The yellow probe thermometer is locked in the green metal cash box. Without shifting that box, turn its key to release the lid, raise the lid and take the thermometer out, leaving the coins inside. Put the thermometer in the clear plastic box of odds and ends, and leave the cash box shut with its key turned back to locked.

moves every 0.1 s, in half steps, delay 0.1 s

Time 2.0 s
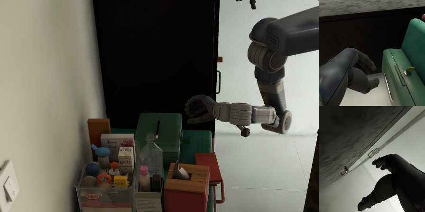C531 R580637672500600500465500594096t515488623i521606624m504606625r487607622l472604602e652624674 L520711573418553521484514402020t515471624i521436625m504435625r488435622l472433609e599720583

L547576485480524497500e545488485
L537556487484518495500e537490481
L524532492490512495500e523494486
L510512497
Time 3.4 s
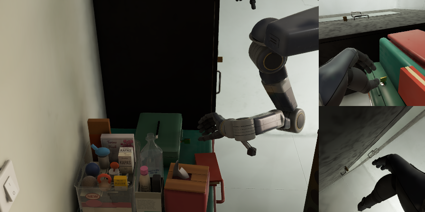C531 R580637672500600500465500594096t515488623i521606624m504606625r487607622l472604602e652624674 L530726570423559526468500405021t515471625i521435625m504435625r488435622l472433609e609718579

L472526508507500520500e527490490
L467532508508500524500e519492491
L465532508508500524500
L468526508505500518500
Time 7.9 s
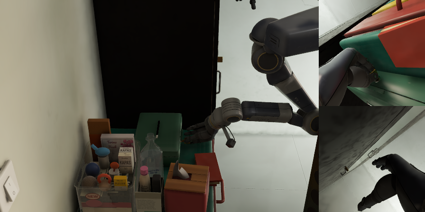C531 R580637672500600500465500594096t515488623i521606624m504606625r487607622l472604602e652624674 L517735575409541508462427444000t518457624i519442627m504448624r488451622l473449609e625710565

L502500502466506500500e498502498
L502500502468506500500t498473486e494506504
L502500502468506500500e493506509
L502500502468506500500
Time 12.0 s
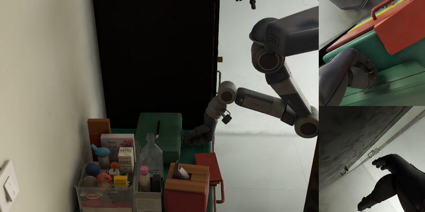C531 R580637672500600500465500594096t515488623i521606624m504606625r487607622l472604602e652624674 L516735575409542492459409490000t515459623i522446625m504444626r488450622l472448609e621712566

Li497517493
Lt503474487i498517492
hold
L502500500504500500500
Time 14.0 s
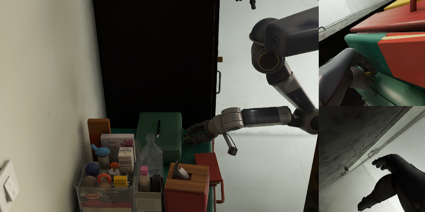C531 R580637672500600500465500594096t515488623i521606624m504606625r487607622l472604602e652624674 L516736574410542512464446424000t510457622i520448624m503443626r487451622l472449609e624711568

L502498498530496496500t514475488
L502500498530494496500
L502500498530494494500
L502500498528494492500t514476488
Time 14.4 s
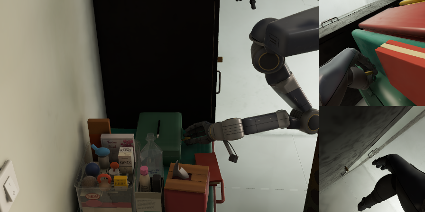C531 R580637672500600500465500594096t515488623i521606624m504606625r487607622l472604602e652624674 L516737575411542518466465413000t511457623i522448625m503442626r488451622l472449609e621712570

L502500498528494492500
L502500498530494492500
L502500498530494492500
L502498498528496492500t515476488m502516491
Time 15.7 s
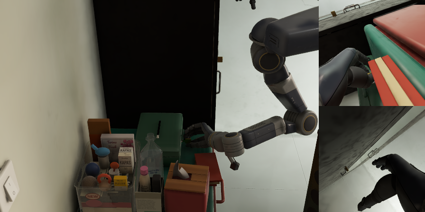C531 R580637672500600500465500594096t515488623i521606624m504606625r487607622l472604602e652624674 L517737575413542526470497405000t525456622i524449625m502449623r488451622l472449609e617715572

hold
Lt491481490m502504499
Lt493482491
Lt492488495i497508496m501501499r500497500l500497500
Lt486503501i497499499m500495501r500493500l501494500
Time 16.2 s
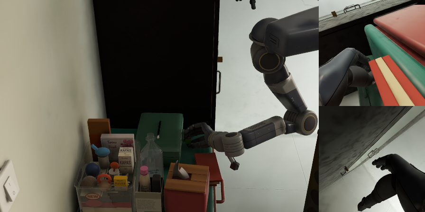C531 R580637672500600500465500594096t515488623i521606624m504606625r487607622l472604602e652624674 L517737575413542526469497405000t532451620i523450624m504450624r488452622l472450609e617715572

Lt487514504i499493500m500492501l500490500
Lt487515504i500492501m500491502r500493500l500493500
Lt488513504m500494501r500494500l500494500
Lt491507502r500495500
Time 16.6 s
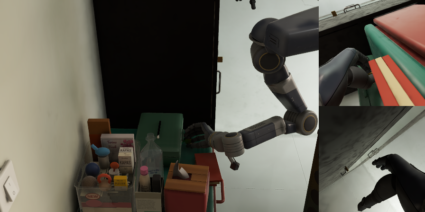C531 R580637672500600500465500594096t515488623i521606624m504606625r487607622l472604602e652624674 L516737575413542526470497405003t523461623i521444624m504443625r488445622l473441609e617715572

L506496496496500502500t494502500
L507492491494502504500t498500500
L506490494
L504490498
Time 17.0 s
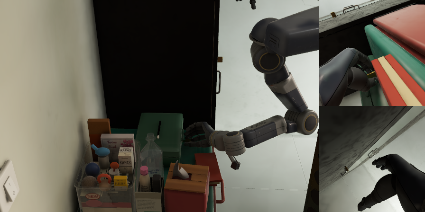C531 R580637672500600500465500594096t515488623i521606624m504606625r487607622l472604602e652624674 L517736574413541526469494405011t514466625i521441625m504440625r488440622l473438609e618714572

hold
hold
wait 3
L500498498
hold
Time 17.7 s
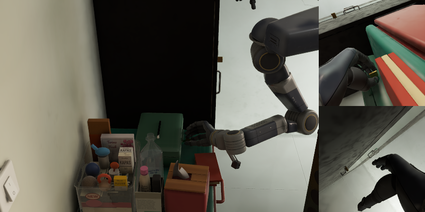C531 R580637672500600500465500594096t515488623i521606624m504606625r487607622l472604602e652624674 L517735574413541526469494405011t515466625i521441625m504440625r488440622l473438609e618714572

hold
L502500498
hold
Lt500495500i500504500m500504500r500504500l500504500
Lt500494500m500505500r500505500l500505500
Lt500494500i500505500r500505500l500505500
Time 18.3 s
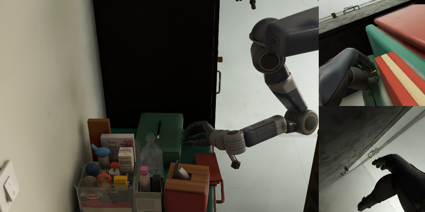C531 R580637672500600500465500594096t515488623i521606624m504606625r487607622l472604602e652624674 L517735574413541526469494405007t515464625i521442625m504442625r487442622l473440609e617714572

Lt500494500i499500500m500505500r500505500l500505500
Lt500499500m500505500r500505500l500504500
Lt500496499i500503499m499500500r500505500l500504500
Lt501485494i500509497m500502498
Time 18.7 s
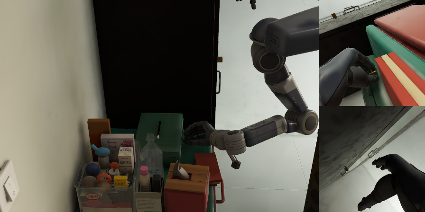C531 R580637672500600500465500594096t515488623i521606624m504606625r487607622l472604602e652624674 L518735574413541526469494405002t515461625i521443626m504446626r487447622l472446609e617714572

Lt503473488i499514495m500505496r500501500l500502500
Lt504467483i499517493m501508495r500501500
Lt504468484m501507496r500502499
L500498498500500500500r500503499
hold
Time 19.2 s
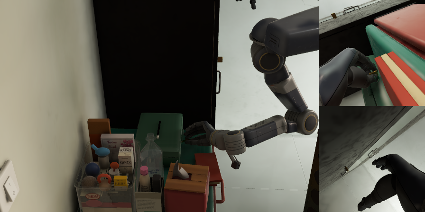C531 R580637672500600500465500594096t515488623i521606624m504606625r487607622l472604602e652624674 L517735574412541526469494405000t515459624i523445626m504446625r487448622l472448609e617714572

Li496517492
L500500498498500500500
L500500498490502503500
L502500500480502503500
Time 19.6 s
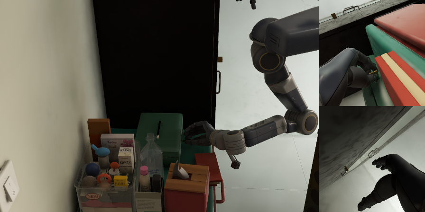C531 R580637672500600500465500594096t515488623i521606624m504606625r487607622l472604602e652624674 L517735574412540526469493405000t516459624i524445626m505446625r487449622l472449609e617714572

L502500500476504504500
L502500500476504506500t502472487i496517493r500500501
L502500500474504506500t503470485i496519492m500508496r500499501
L502498502474504504500
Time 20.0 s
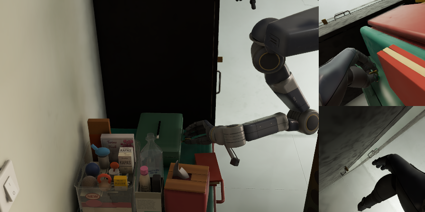C531 R580637672500600500465500594096t515488623i521606624m504606625r487607622l472604602e652624674 L517735574411541522467477408000t516458624i523444626m505446625r487451621l472449609e620713571

L502498502474506504500
L502500500476506504500i495519491e508496497
L502500500476504504500
L502500500474504504500
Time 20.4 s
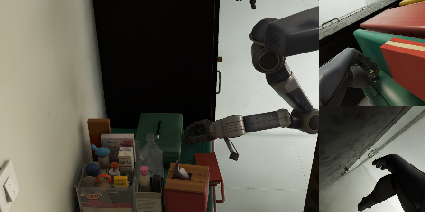C531 R580637672500600500465500594096t515488623i521606624m504606625r487607622l472604602e652624674 L517735574411542517465459416000t517458624i523445626m504446625r487450622l472449609e622712569

L502498502474506504500t502474488i503516494m501507497
L502498502478506504500t501477489i504514494m501506497
L502498500486502503500t500480491i503513495m500504498
Lt499477490i500517493m500505498
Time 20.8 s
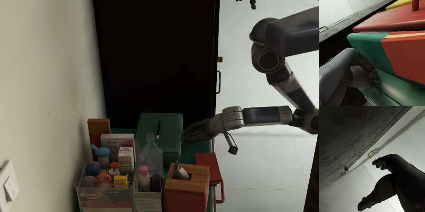C531 R580637672500600500465500594096t515488623i521606624m504606625r487607622l472604602e652624674 L517734575410542512464443426000t518458624i520444626m505447625r487450622l472449609e624710567

L504502498t498474488i499519492
Lt498472486i499521491m500506497
hold
Lt499478490i500515494m500504498
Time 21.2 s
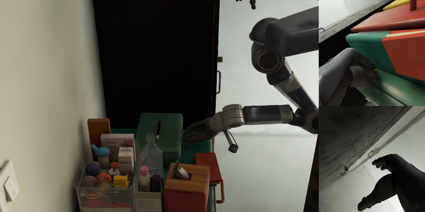C531 R580637672500600500465500594096t515488623i521606624m504606625r487607622l472604602e652624674 L517734575410541511464441427000t518458624i519444626m504447625r487450622l472449609e625710567

L502498500506498500500t501493497i504506498m501502499
L502498500512496497500t502501500i504499500m501500500r500499500l500499500
L502500500514496497500t501502500i502498500m501498500r500497500l500497500
L502500498512494499500t501503500i501496500m500497500r500496500l500496500
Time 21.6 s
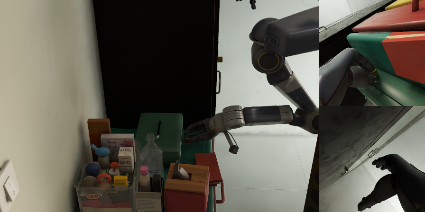C531 R580637672500600500465500594096t515488623i521606624m504606625r487607622l472604602e652624674 L517735575410542511465445424000t517459624i519443626m504446625r487450622l472448609e624710567

L504498498512494499500t500503500i500495500m500496500r500495500l500495500
L510494497514494499500t499513500i501489500m500488500r500485500l500486500
L526482494522490498500t498520500i501484500m500483500r500478500l499480500
L540470493530484496500t498523500i501482500m500480501r500480500l500477500e530478530
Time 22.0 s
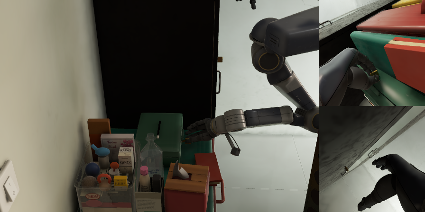C531 R580637672500600500465500594096t515488623i521606624m504606625r487607622l472604602e652624674 L519734574410542512468455417016t517467625i520435626m505438625r487439622l472438610e627708570

L534470494532482494500e524480532
L522478494532482494500t499508500m499492500r500492499l501491499e516486525
L508486495532480494500i500499500
L500490496530480494500r500496500
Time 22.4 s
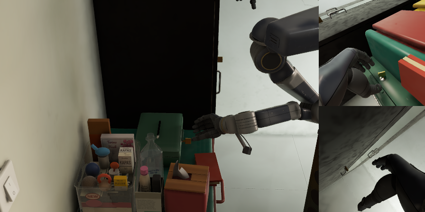C531 R580637672500600500465500594096t515488623i521606624m504606625r487607622l472604602e652624674 L525729573410543510477474406051t515486625i521420626m504421626r487423622l472419609e631705575

L496492496530480494500m500499500l500499500
L498492494530480494500
L498492496530478494500
L498492496532478494500
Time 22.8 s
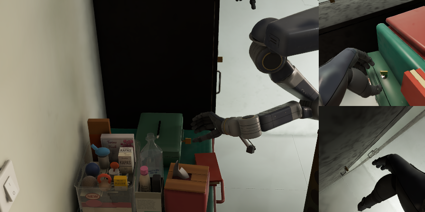C531 R580637672500600500465500594096t515488623i521606624m504606625r487607622l472604602e652624674 L524727573411546506492497400052t515487625i521420626m504420625r487419622l472417609e631704578

L498492496532480494500
L498492496530480492500
L498492496530480492500
L498492496530480494500
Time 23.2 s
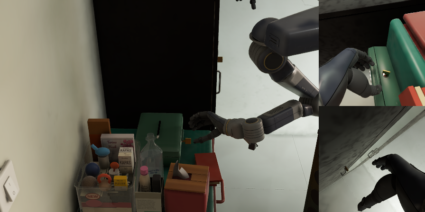C531 R580637672500600500465500594096t515488623i521606624m504606625r487607622l472604602e652624674 L523725572413550503508520402052t515487625i521420626m504420625r487419622l472417609e632703582

L496492494530480494500
L496492494532480494500
L498492494532478494500
L498490496530478492500
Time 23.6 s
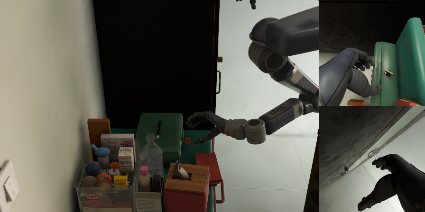C531 R580637672500600500465500594096t515488623i521606624m504606625r487607622l472604602e652624674 L522724571416554502524541412052t515487625i521420626m504420625r487419622l472417609e633701586

L498490496530480492500
L498492496530480494500
L498492494530480494500
L496490494530480494500
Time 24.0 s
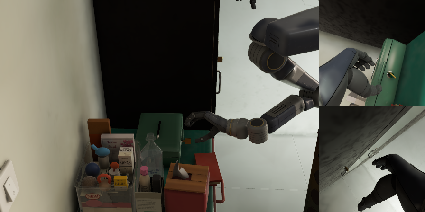C531 R580637672500600500465500594096t515488623i521606624m504606625r487607622l472604602e652624674 L522722571419558501540557428052t515487625i521420626m504420625r487419622l472417609e634699591

L496492494530478494500e515482507
L498492496530478494500e520478501
L498492496530480494500e513480507
L498490494530480494500e505484516
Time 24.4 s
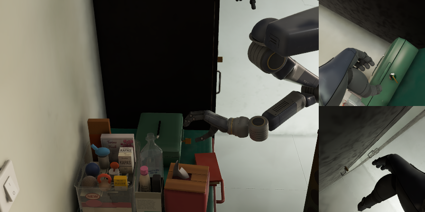C531 R580637672500600500465500594096t515488623i521606624m504606625r487607622l472604602e652624674 L521721570421562502553569450052t515487625i521420626m504420625r487419622l472417609e637695593

L498492494532480492500
L496494494532480492500
L490498497530480494500e512488495
L482508497528480494500e509496483
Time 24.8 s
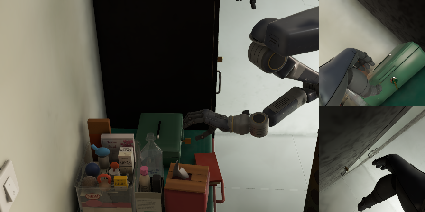C531 R580637672500600500465500594096t515488623i521606624m504606625r487607622l472604602e652624674 L520720569425565506563574476052t515487625i521420626m504420625r487419622l472417609e638692596

L474522498518486495500e495516482
L468528498508494497500
L478518502
L494506500
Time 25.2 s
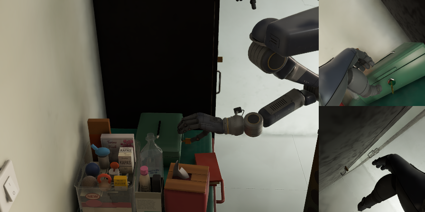C531 R580637672500600500465500594096t515488623i521606624m504606625r487607622l472604602e652624674 L514724569426567507567574493052t515487625i521420626m504420625r487419622l472417609e637695592

L502500498
hold
L500500498
L484504501
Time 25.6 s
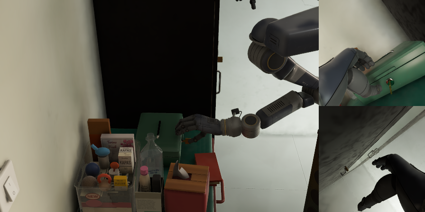C531 R580637672500600500465500594096t515488623i521606624m504606625r487607622l472604602e652624674 L513724570426567507567574493052t515487625i521420626m504420625r487419622l472417609e637696591

L468508502
L470506502
L482502501
L492500499
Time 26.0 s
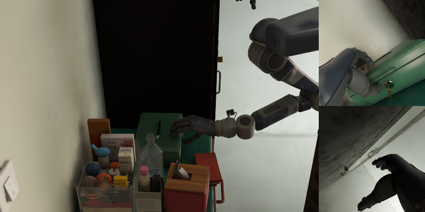C531 R580637672500600500465500594096t515488623i521606624m504606625r487607622l472604602e652624674 L508726570426567507567574493052t515487625i521420626m504420625r487419622l472417609e634700588

L496498498
L498494498
L498492498
L500488498
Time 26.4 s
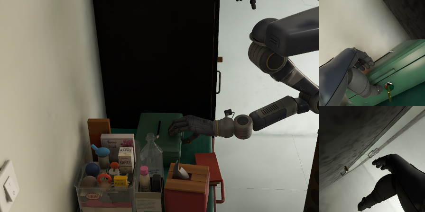C531 R580637672500600500465500594096t515488623i521606624m504606625r487607622l472604602e652624674 L507725570426567507567574493053t515488625i521420626m504420625r487419622l472417609e633701587

L500486498t500497499
L500482498
L500480498500500498500t500496499
L500484500t500494500
